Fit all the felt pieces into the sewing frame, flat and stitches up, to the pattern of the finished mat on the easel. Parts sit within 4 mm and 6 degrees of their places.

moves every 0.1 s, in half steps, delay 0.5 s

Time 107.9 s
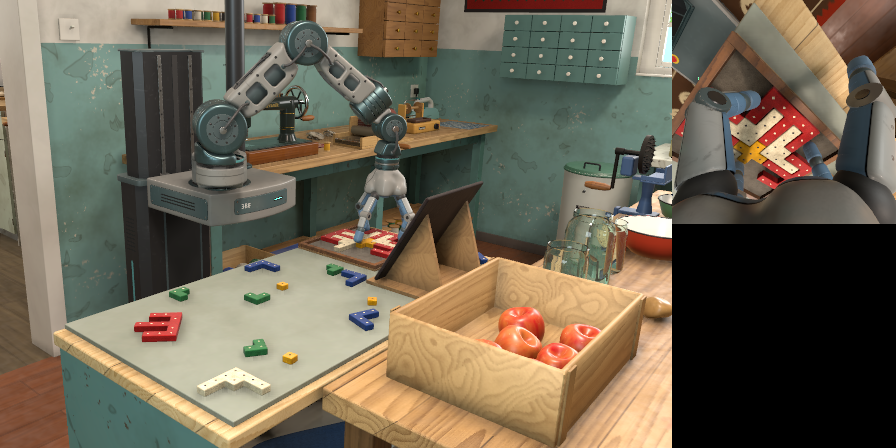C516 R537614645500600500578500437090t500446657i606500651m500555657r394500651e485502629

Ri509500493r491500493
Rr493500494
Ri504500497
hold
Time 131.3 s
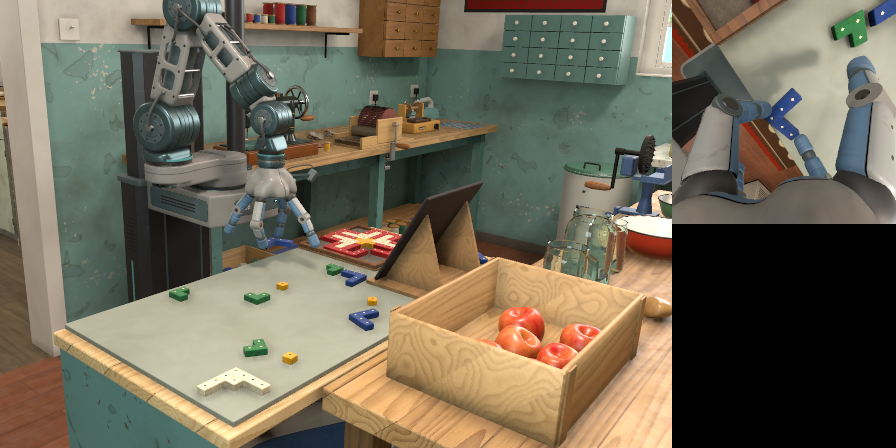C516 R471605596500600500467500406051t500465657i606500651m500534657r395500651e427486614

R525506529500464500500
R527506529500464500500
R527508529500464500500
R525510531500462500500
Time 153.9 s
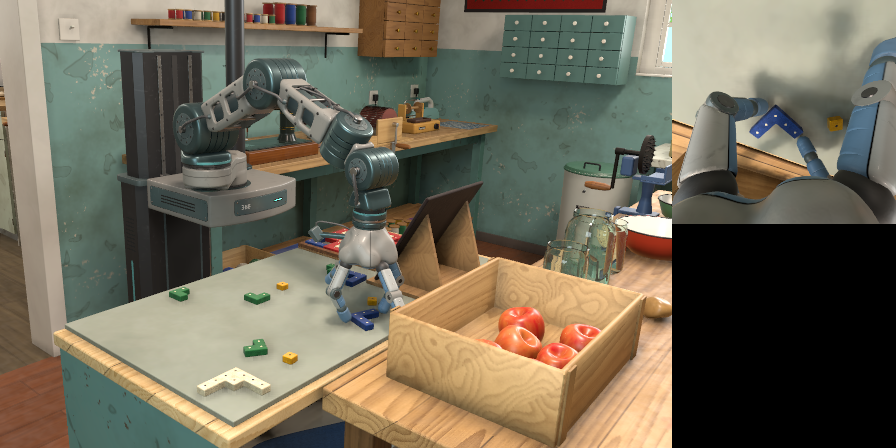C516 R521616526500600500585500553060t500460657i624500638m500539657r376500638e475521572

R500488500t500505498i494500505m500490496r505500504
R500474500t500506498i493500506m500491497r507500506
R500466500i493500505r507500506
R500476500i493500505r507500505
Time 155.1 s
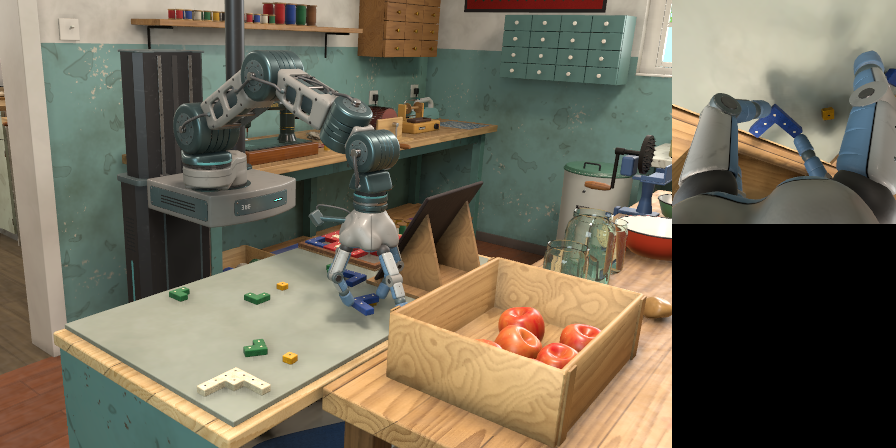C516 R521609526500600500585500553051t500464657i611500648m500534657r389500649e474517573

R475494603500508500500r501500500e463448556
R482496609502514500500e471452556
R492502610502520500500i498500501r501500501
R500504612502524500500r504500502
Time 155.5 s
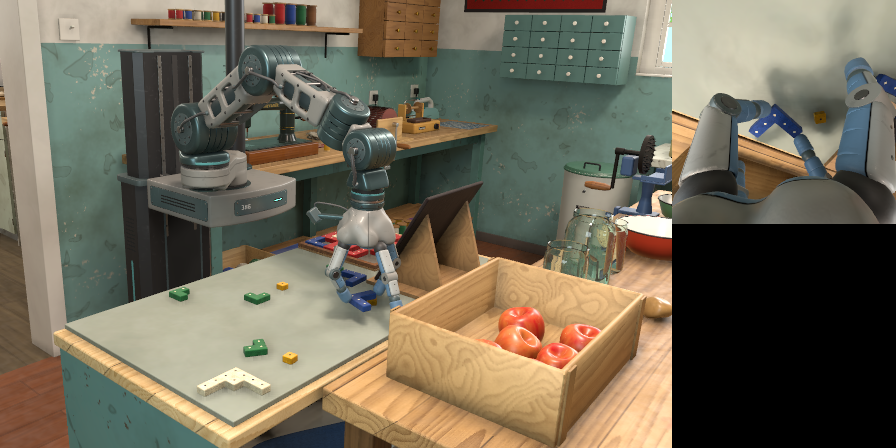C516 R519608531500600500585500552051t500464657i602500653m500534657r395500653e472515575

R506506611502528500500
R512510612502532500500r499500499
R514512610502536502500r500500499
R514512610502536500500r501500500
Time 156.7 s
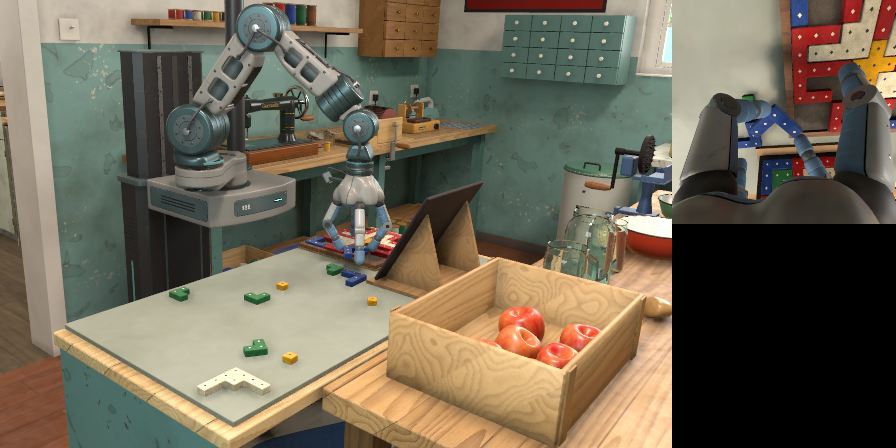C516 R519608599500600499600500499051t500464657i597500656m500534657r401500655e466495607

R510510610502536500500
R512510610502536500500
R511508604502532500500
R511508594500530498500e516516544
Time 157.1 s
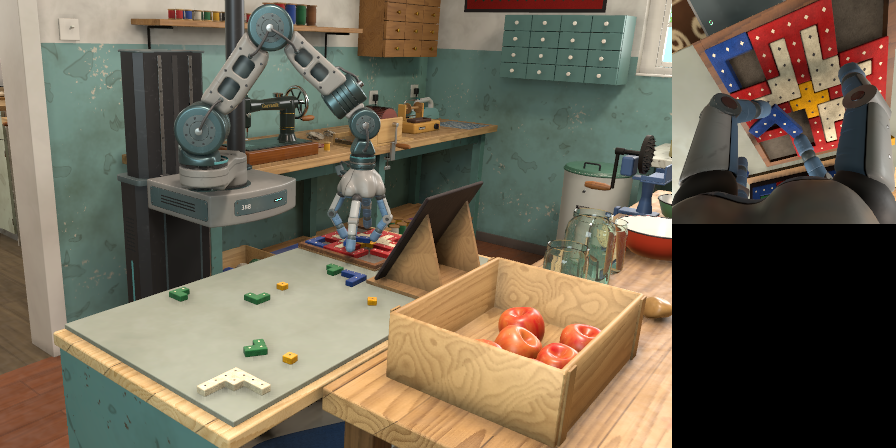C516 R521609622500600500596500473051t500464657i597500656m500534657r402500656e469495617

R510506575500524498500
R507506552502516500500
R505506529502510500500
R504508511
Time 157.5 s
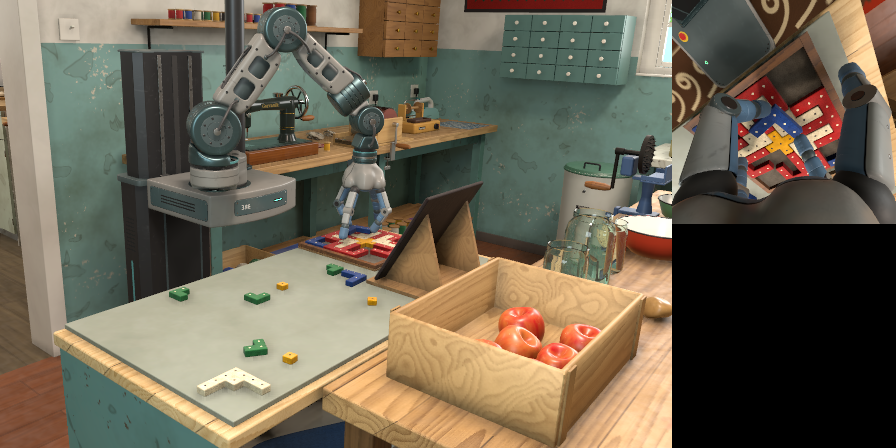C516 R523610645500600500587500450051t500464657i597500656m500534657r402500656e474495627

hold
R500506500
hold
hold
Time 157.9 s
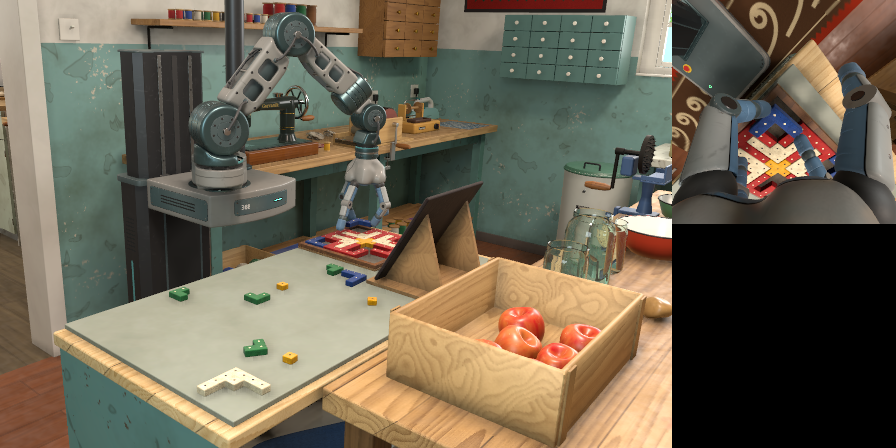C516 R525610659500600500578500437051t500464657i597500656m500534657r402500656e477498634

hold
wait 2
R498508498
R498514498
R498518500
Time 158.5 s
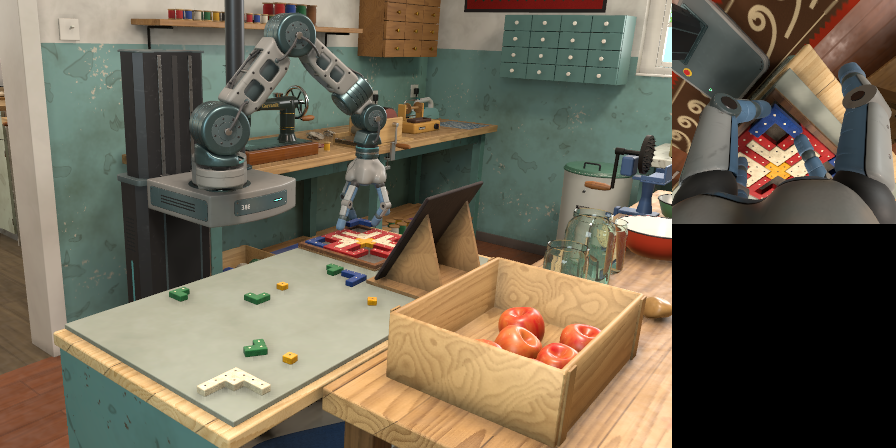C516 R526610660500600500577500436051t500464657i597500656m500534657r402500656e477498635

R500514500
R500510500
R500508500
hold
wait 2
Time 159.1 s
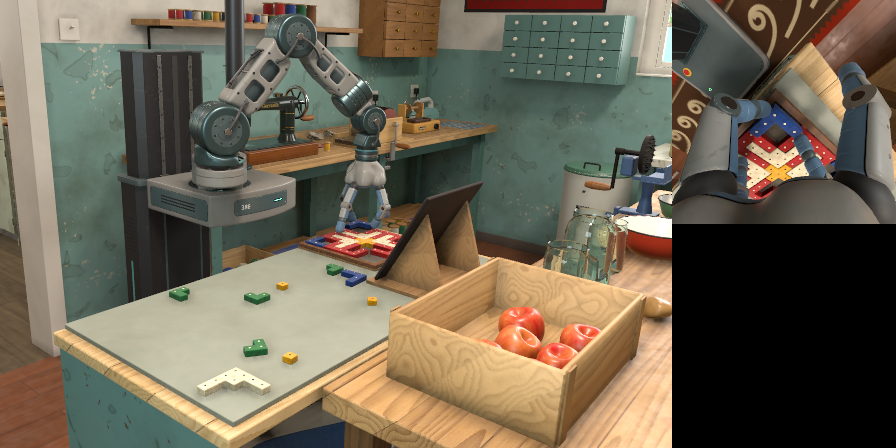C516 R525612659500600500577500436051t500464657i597500656m500534657r402500656e478499635

hold
Rt500503499m500496499
Rt500499500m500499500
Rt500498500m500502500
Rt500497500m500503500
hold
Ri503500498m500504500r497500498
Ri515500492r486500492
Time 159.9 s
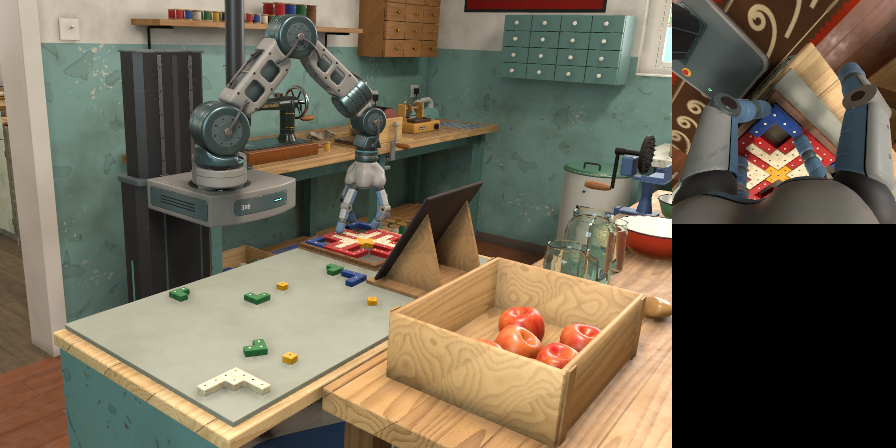C516 R525612659500600500577500436051t500464657i597500656m500534657r402500656e478499635

Ri518500489m500503500r485500491
Ri516500490r485500491
Rt500499501i512500491r487500490
Ri508500494r488500491
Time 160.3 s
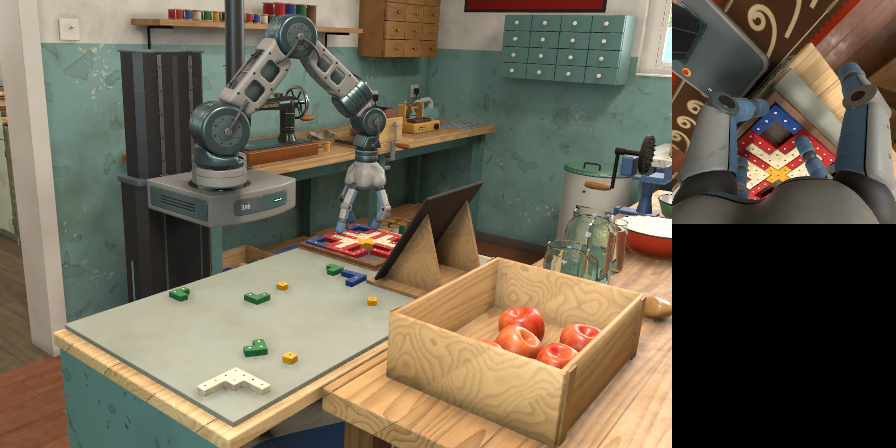C516 R525612659500600500577500436057t500461657i597500656m500536657r402500656e478499635

Ri506500495m500501500
Ri504500497r495500495
Ri504500497
hold
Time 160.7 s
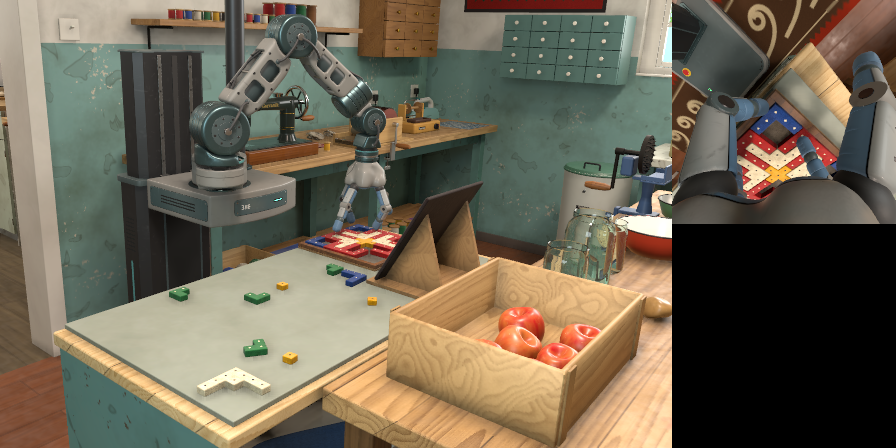C516 R525612659500600500577500436061t500460657i613500647m500540657r389500648e478499635

hold
R500496500
R497486495t500506500m500496500
R480484476
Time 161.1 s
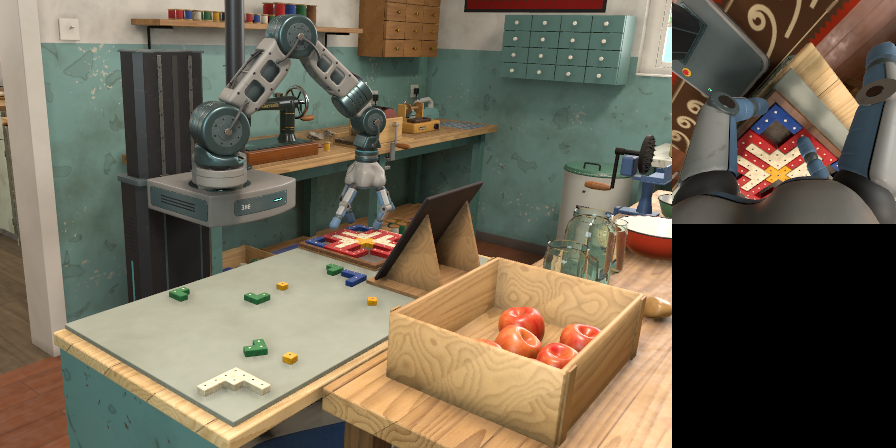C516 R525612659500600500577500436063t500459658i622500640m500541657r377500639e478499635

R460486452t500506500m500496500
R444488431t500504500m500496500
R436488419500498500500m500496500
R431492414t500504499i499500501m500496499r501500500
R429496412t500500499i500500499m500498500r500500499
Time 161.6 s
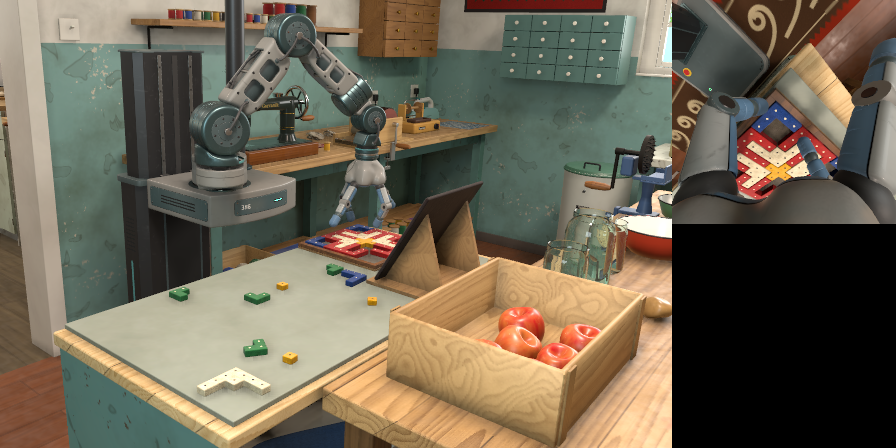C516 R525610659500600500577500436061t500460658i624500638m500540657r376500638e477498635

R431498412t500499500i500500499
R431500412i501500499r499500499
R431502414r501500501
R429504413
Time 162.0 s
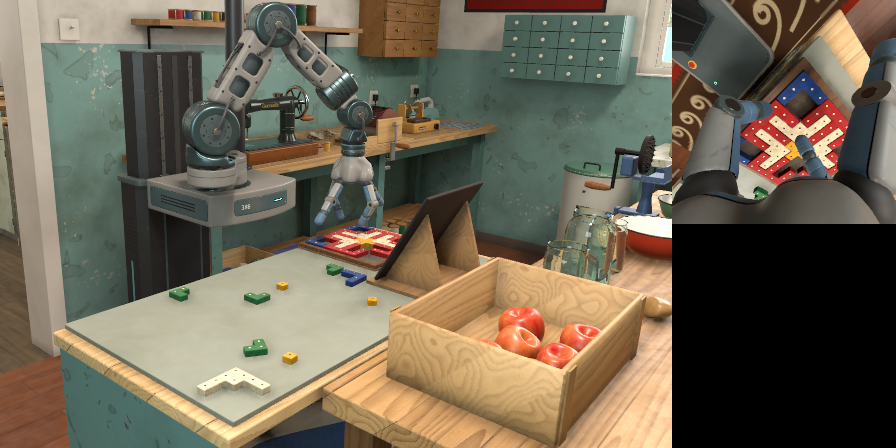C516 R515606646501600500577499437049t500467658i624500638m500535657r376500638e466492627

R431504414r500500501
R431504412e437498488
R431506412r499500499e441502491
R429506413e449502490
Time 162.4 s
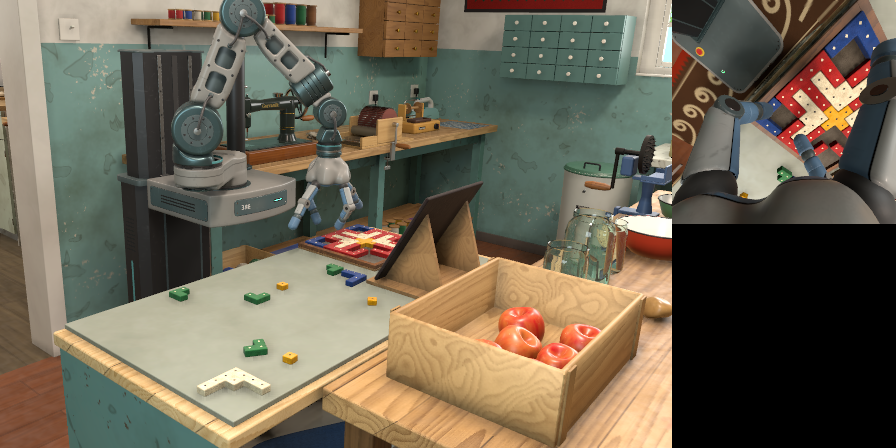C516 R500605628501600500578499437047t500467657i624500638m500533657r376500638e451488619

R431506412
R431506412
R429506413
R431508414
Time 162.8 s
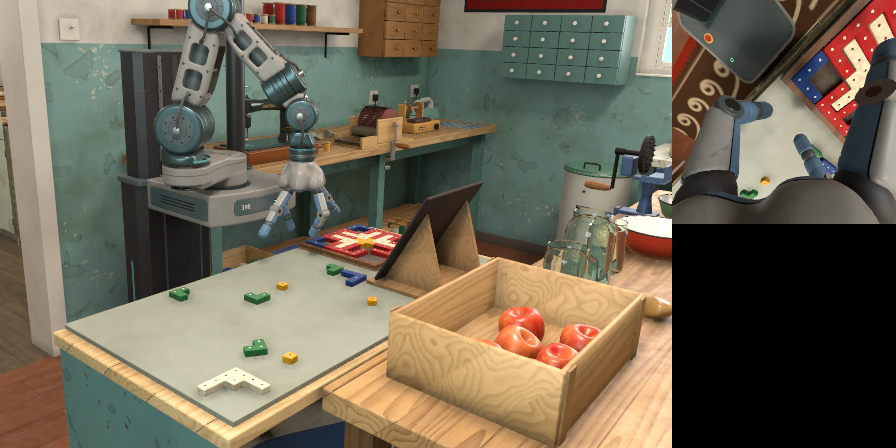C516 R486604610501600500578500437048t500467657i625500638m500533657r376500638e437486615

R431508414
R431510412
R431512412
R431514412498500502500
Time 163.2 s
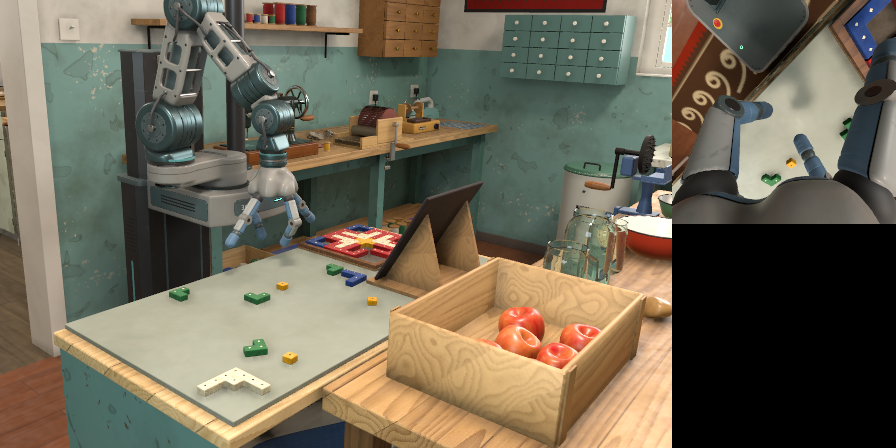C516 R471604592501600501578500437048t500467657i625500638m500533657r376500638e427486613

R431516414
R432518416e479522459
R437520423e479524459
R445520433e483522462
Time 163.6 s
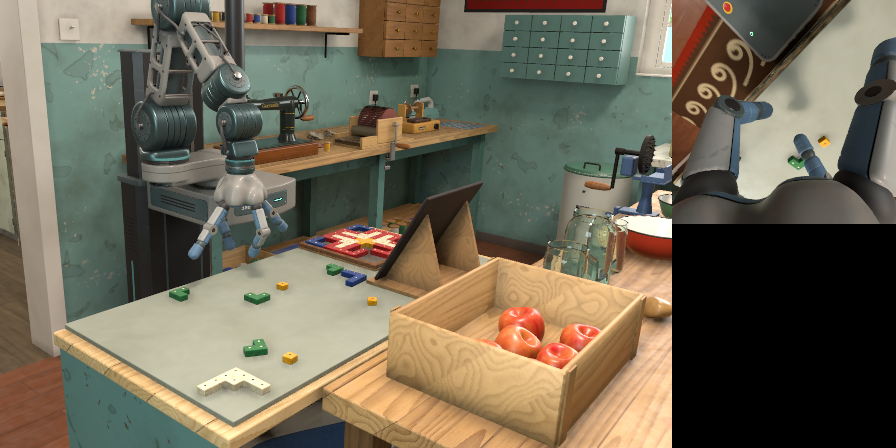C516 R456605574501600501578500437048t500467657i625500638m500533657r376500638e422487608

R462518450
R478516467
R488512486
R497508495
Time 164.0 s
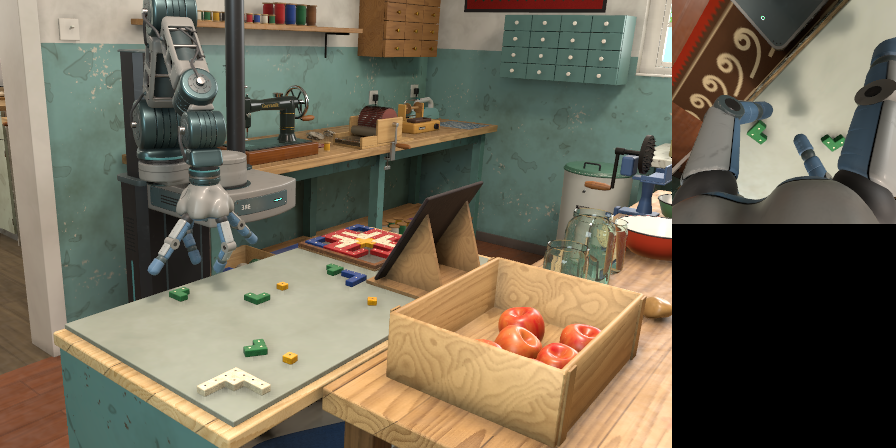C516 R441607556500600501578500437048t500467658i625500638m500533657r376500638e418490600

hold
hold
hold
hold
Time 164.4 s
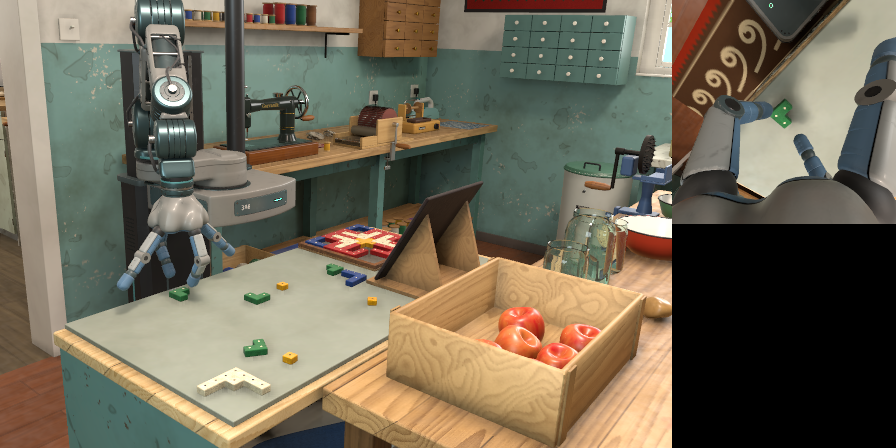C516 R432610545500600500578500437048t500467658i625500638m500533657r376500638e415494593

R502520502
R504536503
R504540501500502500500
R502532500
hold
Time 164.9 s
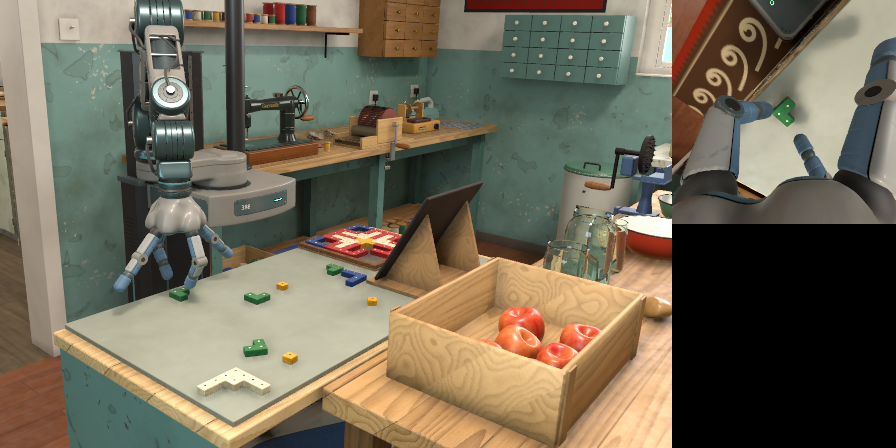C516 R432610544500600500578500437048t500467658i625500638m500533657r376500638e415494592

R498510502
hold
Rt500505500m500496500
hold
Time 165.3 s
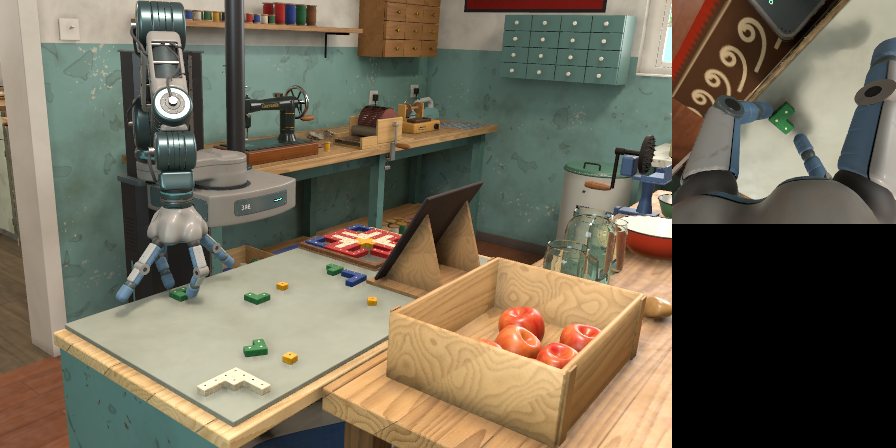C516 R432615544500600500577500436048t500467658i625500638m500533657r376500638e416496590

Rt500505500m500496500
Rt500505500m500496500
Rt500505500m500496500
Rt500505500m500496500
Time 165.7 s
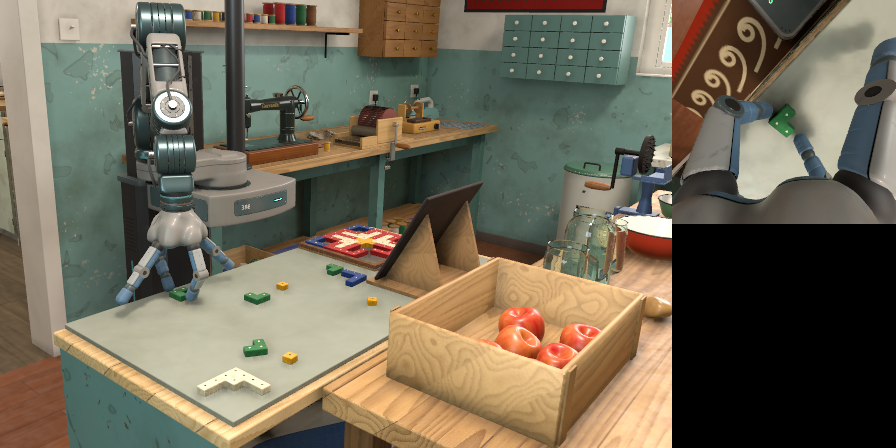C516 R432616545500600500577500436048t500467658i625500638m500533657r376500638e417497589

Rt500501500m500501500
Rt500503498i498500502m500495498r501500501
Rt500506497i493500506m500490496r505500504
Rr507500506
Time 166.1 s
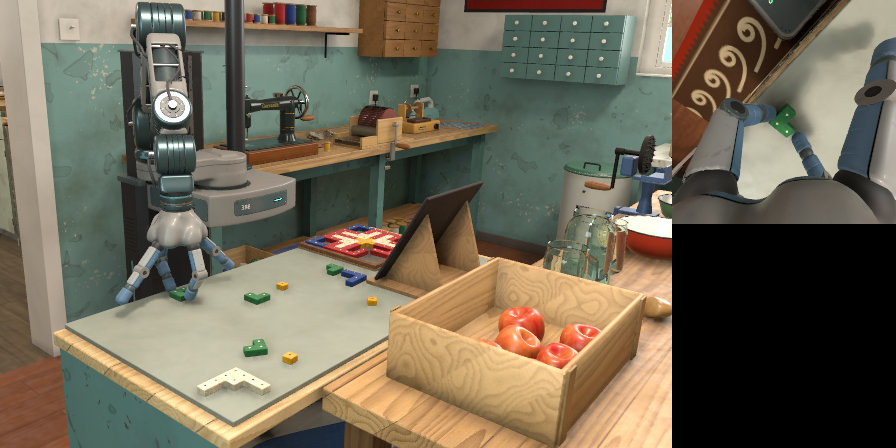C516 R432616545500600500577500436036t500473658i625500638m500528657r376500638e416497589

R500502500i493500506r507500506
R500494500i493500505r507500505
R500480500i493500505r507500505
R500466500i493500505r507500505
R500468500i493500505r507500505
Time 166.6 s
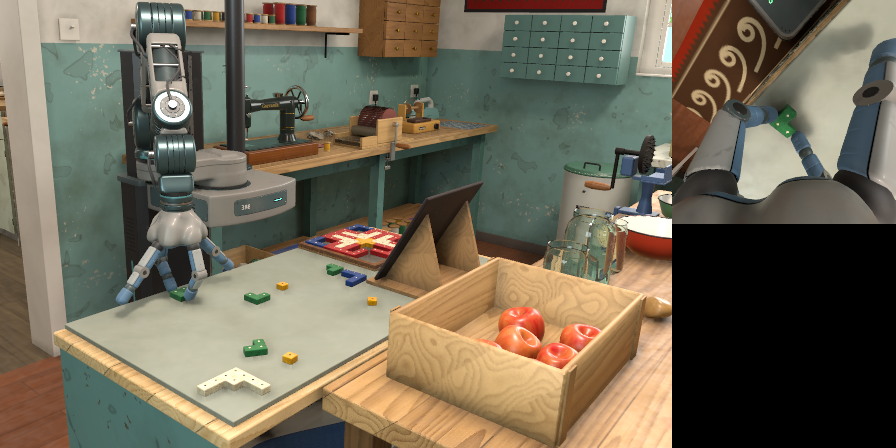C516 R432616545500600500577500436033t500476657i623500639m500528657r377500639e416497589

Ri493500505r507500505
R500502500i493500504r507500504
Ri495500503r507500504
hold
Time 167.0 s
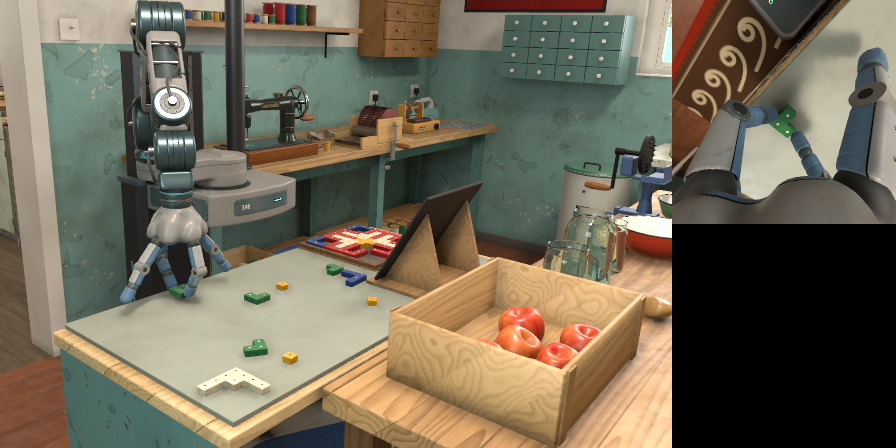C516 R432614544500600500577500436032t500476657i614500646m500527657r386500646e416496590

R504504503i496500502r505500503
R517498519
R533490539
R550488560
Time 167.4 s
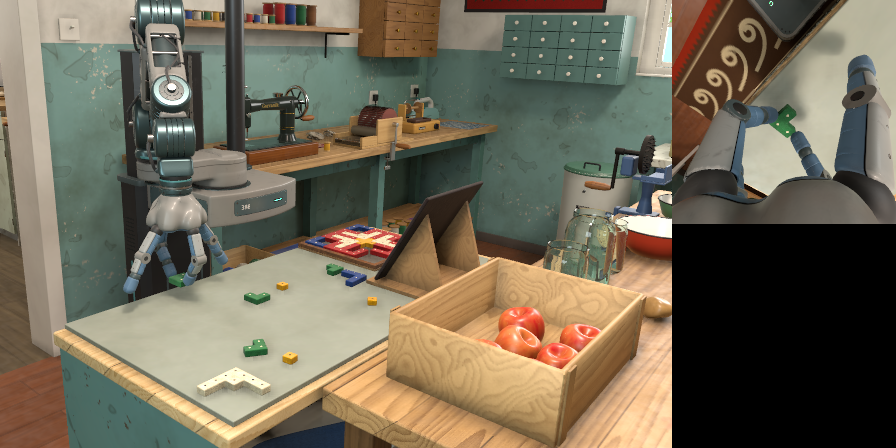C516 R432609544500600500577500436032t500476657i606500652m500527657r393500651e415494593

R561488575i498500501
R566492581
R568496584
R568502584
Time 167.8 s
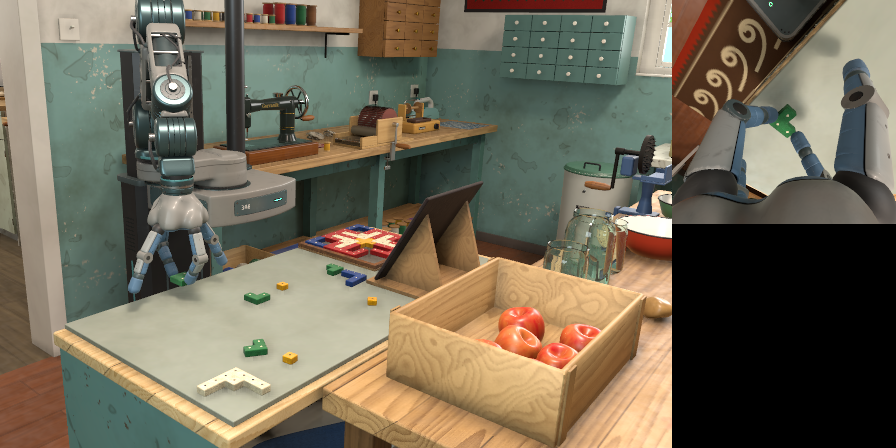C516 R433608546500600500577500436032t500476657i601500654m500527657r400500655e415493594

R568504584e517494530
R568504582e518496526
R568504582502498498500e523498519
R570508582e528498515
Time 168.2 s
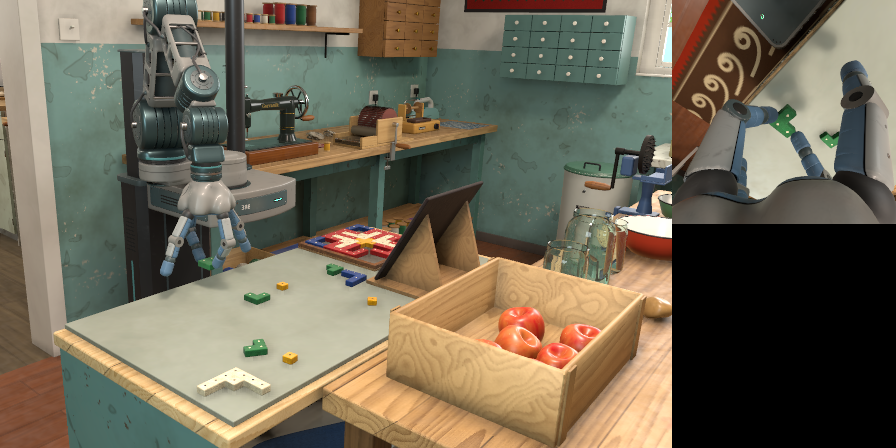C516 R445604560500600499577499436032t500476657i600500655m500527657r401500655e419488603

R568508584
R568508584
R568508584
R568512582
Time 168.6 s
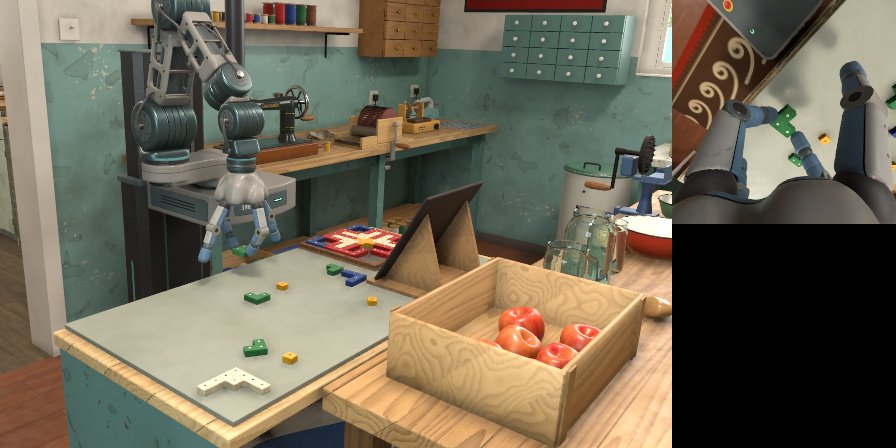C516 R459604577500600499577500436032t500476657i599500655m500527657r401500656e423486610

R568512582
R568516582
R566520581
R559524574e559518521
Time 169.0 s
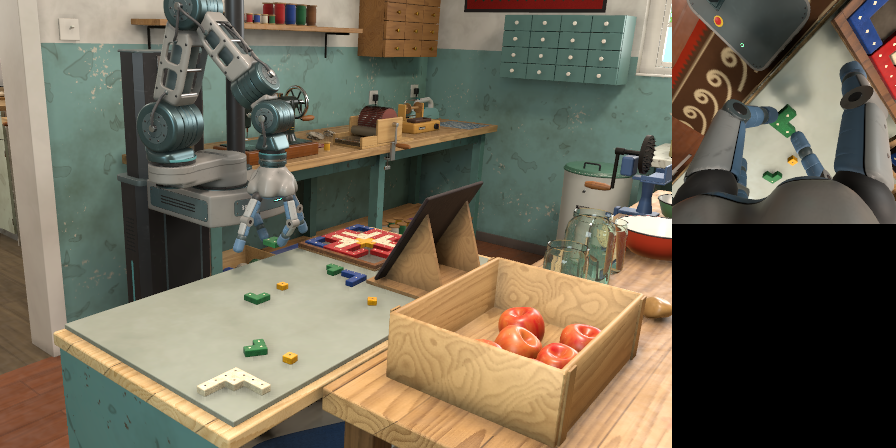C516 R474604595500600499577499437032t500476657i599500655m500527657r401500656e429486613

R551524562
R536522545
R525518529
R512512512
